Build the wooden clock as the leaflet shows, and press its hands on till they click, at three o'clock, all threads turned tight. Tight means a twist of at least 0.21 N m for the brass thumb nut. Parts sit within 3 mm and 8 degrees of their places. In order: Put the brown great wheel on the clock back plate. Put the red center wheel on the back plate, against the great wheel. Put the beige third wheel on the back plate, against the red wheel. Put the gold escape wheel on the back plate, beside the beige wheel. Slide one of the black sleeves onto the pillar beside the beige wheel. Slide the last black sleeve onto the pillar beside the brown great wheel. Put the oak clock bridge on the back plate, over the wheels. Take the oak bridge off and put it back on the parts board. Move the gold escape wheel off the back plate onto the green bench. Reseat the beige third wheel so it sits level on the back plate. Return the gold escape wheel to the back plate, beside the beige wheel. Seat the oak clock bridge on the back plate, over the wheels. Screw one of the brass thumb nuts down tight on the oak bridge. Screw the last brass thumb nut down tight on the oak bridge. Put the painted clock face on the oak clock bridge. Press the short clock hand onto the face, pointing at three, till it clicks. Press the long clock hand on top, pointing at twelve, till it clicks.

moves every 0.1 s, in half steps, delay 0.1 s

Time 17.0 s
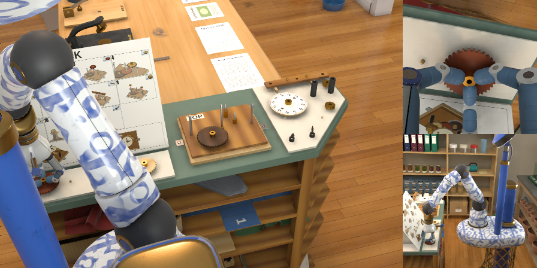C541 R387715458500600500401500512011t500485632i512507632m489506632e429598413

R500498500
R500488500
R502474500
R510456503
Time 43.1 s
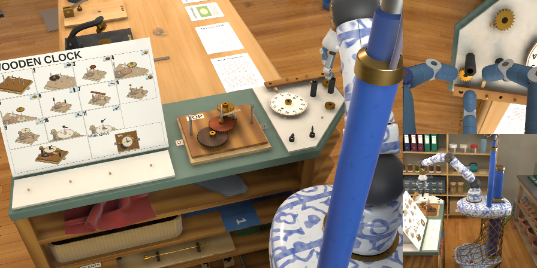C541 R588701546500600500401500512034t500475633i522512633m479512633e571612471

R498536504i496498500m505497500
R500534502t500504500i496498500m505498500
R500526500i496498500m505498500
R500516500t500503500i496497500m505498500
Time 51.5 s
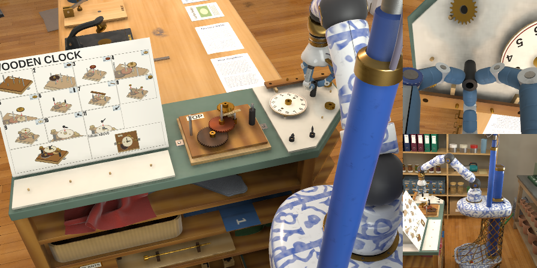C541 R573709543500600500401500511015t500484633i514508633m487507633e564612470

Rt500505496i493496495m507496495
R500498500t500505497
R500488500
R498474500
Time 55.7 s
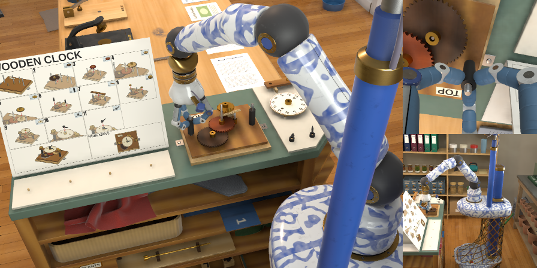C541 R480705498501600500401501511013t500484632i512507632m488506632e529607443

hold
hold
hold
Rt500503498i497498498m504497497
R500494500t500501499i499499499m501499499
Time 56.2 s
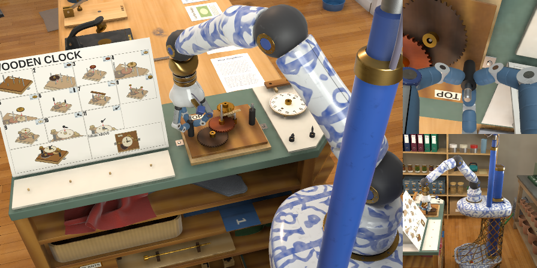C541 R480706498501600500401501511013t500484632i512507632m488506632e529607443

R500480500t500499500i501500500m499500500
R500464500t500499500i501501500m499501500
R502444500500502500500t500498500i502501500m498501500
R510432505500506500500t500498500i502501500m498501500
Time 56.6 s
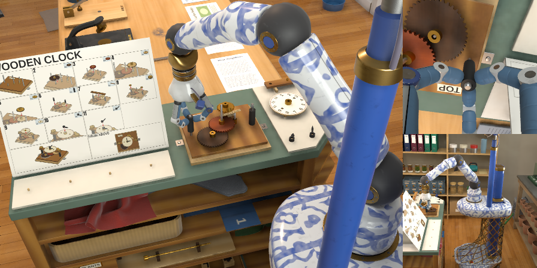C541 R480698498501600500401501512016t500482632i514508632m486507632e531605442

R528444519500512500500t500494500i505503500m494503500
R548468537500518500500t500489500i510506500m490506500
R572486556500526500500t500486503i514508503m486509503e519496512
R591496566500534500500t500489503i513508505m487508505
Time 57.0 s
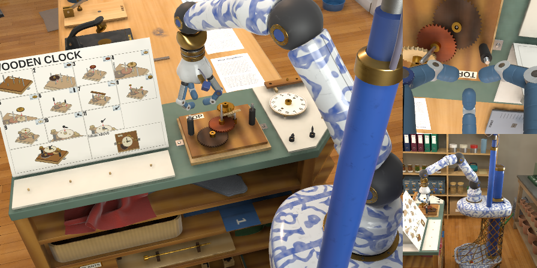C541 R490690506500600501403500525037t500472633i523512632m478512633e536602443

R597502571500540500500t500493503
R599506573500544500500t500497501
R599512573500546500500
R599518573500548500500m500501500
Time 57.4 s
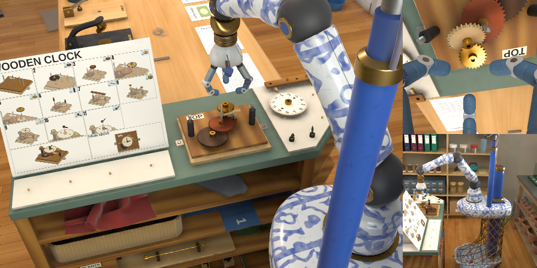C541 R512691521500600500417500555054t500465636i531518637m469517637e541603450

R599524573500548498500
R597524571500548498500
R597526571502546500500t500499501
R597526573502546500500
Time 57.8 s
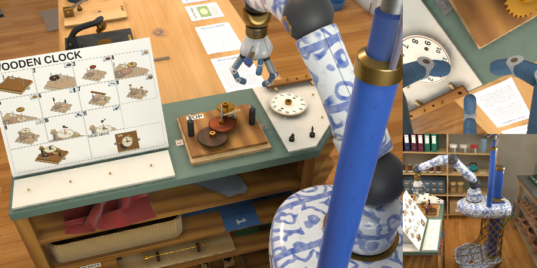C541 R531696535500600499438501579055t500465636i531518637m469518637e544608458

R597526573502544500500e520544556
R595526571502538500500
R589526566502532500500
R580528559502526498500
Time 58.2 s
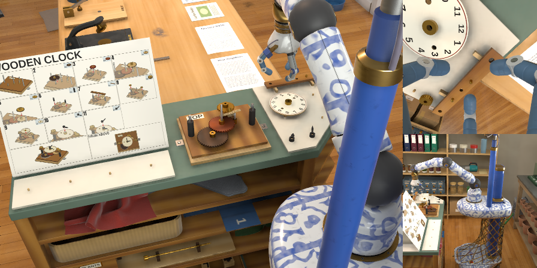C541 R554703553500600499468501595055t500464637i531518637m469518637e552620474

R558528542502516498500
R532524524502508500500
R513514509
hold
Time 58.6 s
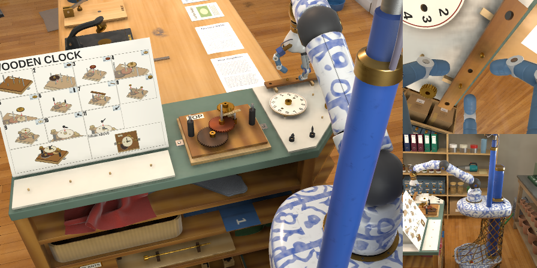C541 R563708560500600500477500597055t500464637i531518637m469518637e556627480

hold
hold
R500500500
hold
R500506504
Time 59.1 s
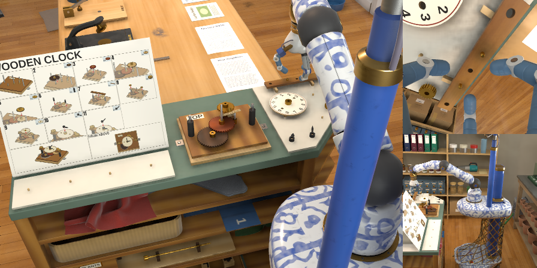C541 R563708560500600500476500597055t500464637i531518637m469518637e556627480

R501516512
R502524516
R503530512
R501528506
